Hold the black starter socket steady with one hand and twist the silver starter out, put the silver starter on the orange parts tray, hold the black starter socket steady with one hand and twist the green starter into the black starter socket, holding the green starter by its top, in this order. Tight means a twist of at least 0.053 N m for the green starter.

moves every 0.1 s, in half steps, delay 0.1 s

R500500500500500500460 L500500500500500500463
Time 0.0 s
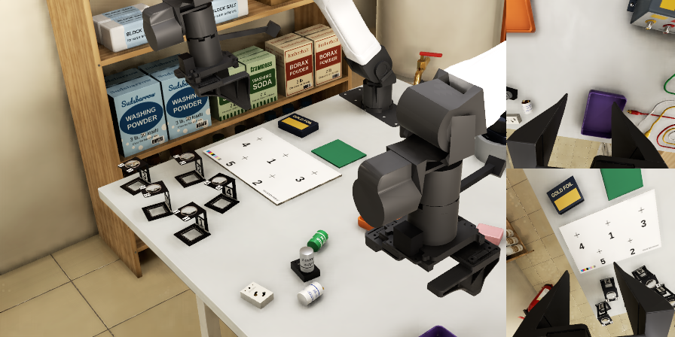C531 R479642551500600499549499413075 L553648424500600502550501413075

R499504490497500500460 L496498504501504504500
R495508472492502497460 L487494510500510511500
R499512450486502494460 L474494517501518518500
R505514428480502491467 L460496525501528527500
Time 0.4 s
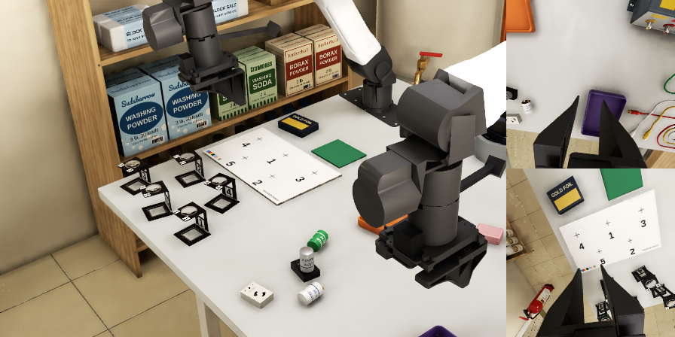C531 R480642550500600498550498413022 L552648424499600502549502413038

R514518403473502487500 L446494534501538535500
R525522380466502483500 L433492540501546544500
R529522362461502480500 L425490543500552548500
R532520353456504478500 L423490545501554550500
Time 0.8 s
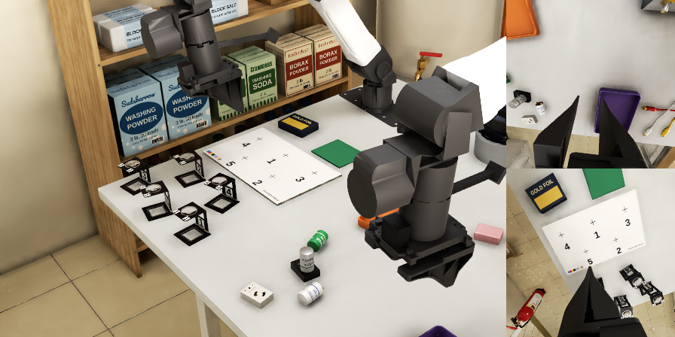C531 R482644540505599489549488414000 L547649428490599504537507407038

R532518348455504477500 L422490543501554550500
R534518346454504478500 L422490546501556550500
R535516345452504477500 L422488546500556548500
R534514346452504477500 L422486546500556548500
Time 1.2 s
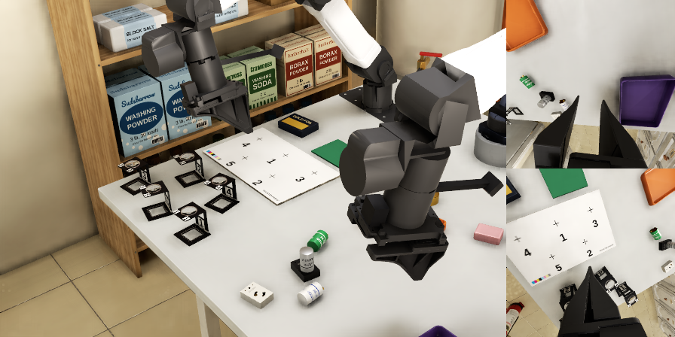C531 R487647523514595472548469418000 L539650433474596508514513402038

R531512346452502477500 L422484546500556548500
R528510346452502477500 L425484546501556550500
R530508348454502476500 L427492546502556545500
R531508349454502476500 L433508549504558541500
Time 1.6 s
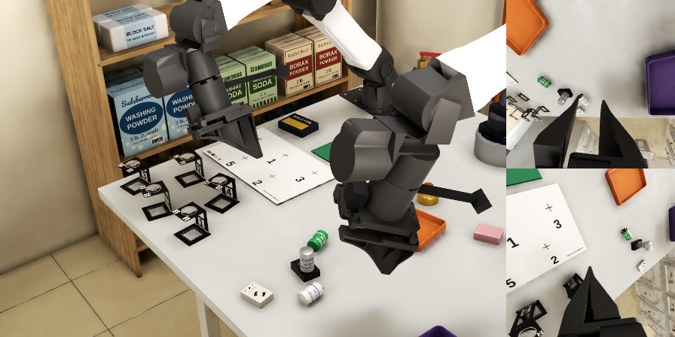C531 R492649505522587456544450425000 L530650439461591516490513401038

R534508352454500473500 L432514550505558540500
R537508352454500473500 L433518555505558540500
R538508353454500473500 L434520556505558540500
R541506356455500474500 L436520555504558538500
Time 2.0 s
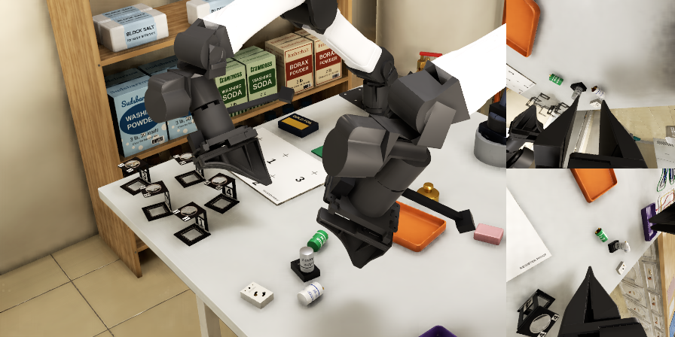C531 R496651487531575441538434435000 L522651444451583527466511406038

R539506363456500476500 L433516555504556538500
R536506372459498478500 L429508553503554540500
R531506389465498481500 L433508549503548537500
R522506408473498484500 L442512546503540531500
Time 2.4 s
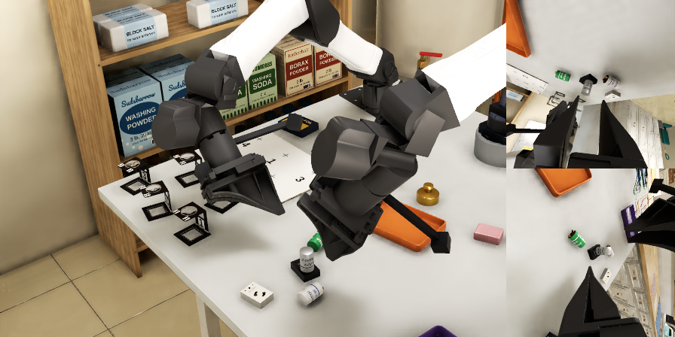C531 R502654471537562431531421447000 L515651449446575539446504416038

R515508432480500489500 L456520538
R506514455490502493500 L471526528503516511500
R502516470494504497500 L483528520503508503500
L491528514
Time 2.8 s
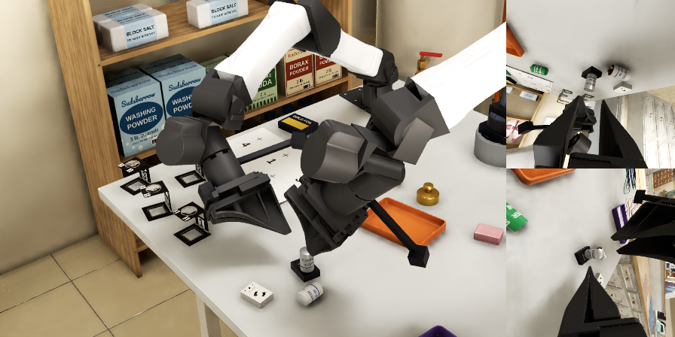C531 R504655463539555426528416453000 L509652453444569545436498423038

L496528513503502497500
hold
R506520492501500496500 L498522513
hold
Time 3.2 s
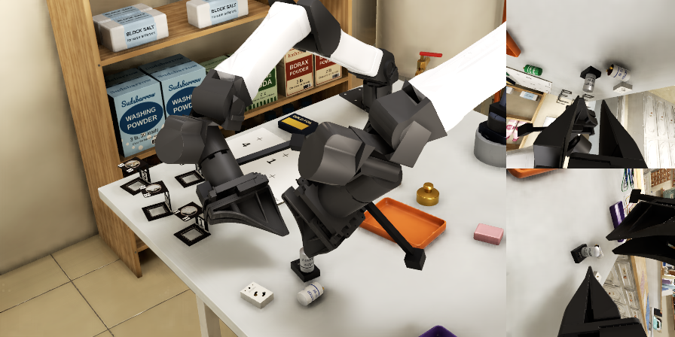C531 R503654462538554425528416454000 L508653453443569545436498423038

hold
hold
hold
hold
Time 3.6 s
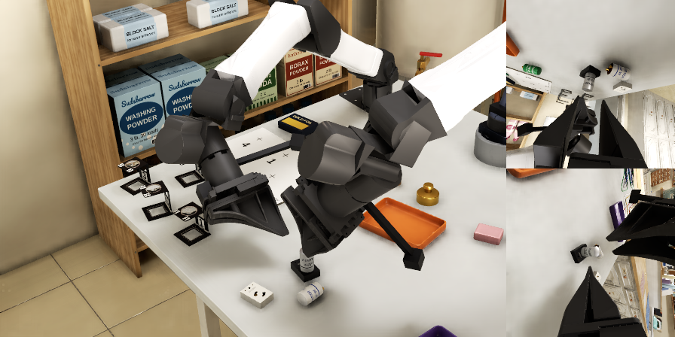C531 R503654462538554425528416454000 L508652453443569545436497423038

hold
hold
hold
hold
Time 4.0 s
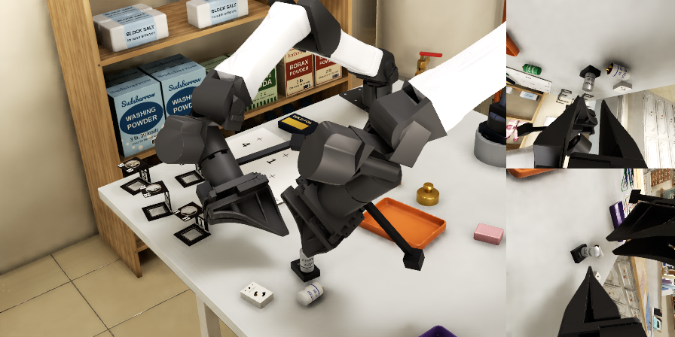C531 R503654462538554425528416454000 L508652453443569545436497423038

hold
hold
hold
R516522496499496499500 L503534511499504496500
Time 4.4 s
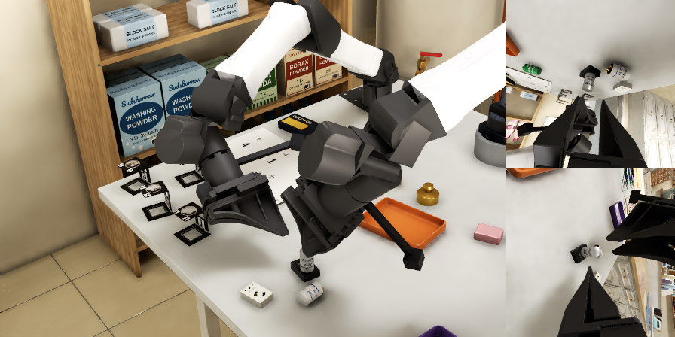C531 R503654462538554425528416454000 L508653453443569545436497423038

R524526499497492500500 L501544513493506496500
R534542497496488501500 L497554520492508497500
R545556498496484501500 L493560527489512497500
R544552490493484501500 L488562528489510497500
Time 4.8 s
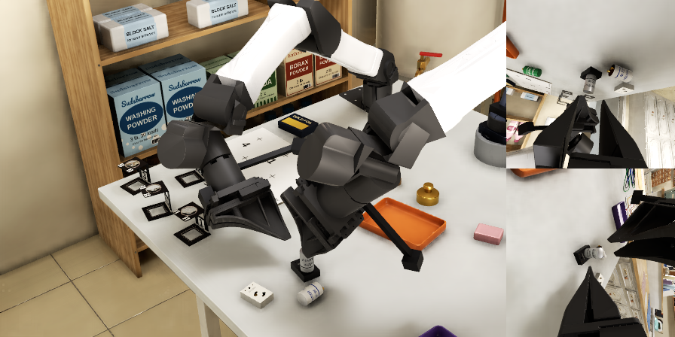C531 R505657462539554425528416454000 L508654454443569545435496424038

R538546488 L487558527
R526540489 L486546520493504499500
R514538492496494499500 L486532511497500500500
R507536496 L489526506
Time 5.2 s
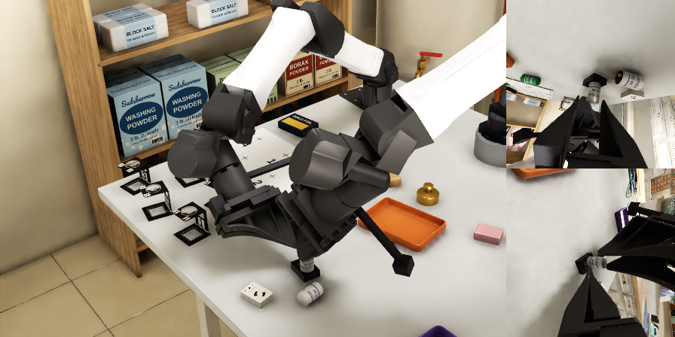C531 R508659460541553425532415458000 L506658458445570545432495427038

R506532497
hold
hold
R509510497496498504500 L501514501499498499500
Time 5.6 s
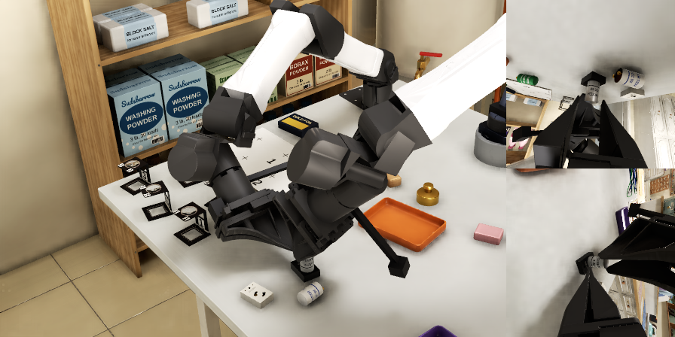C531 R508660460541552425532415458000 L505659458444570545432493427038

R507500496493498510500 L503506500497496500500
R511516497494496511500 L503500500
R514532497 L501494501497496503500
R509534494496498507500 L500494503497496503500
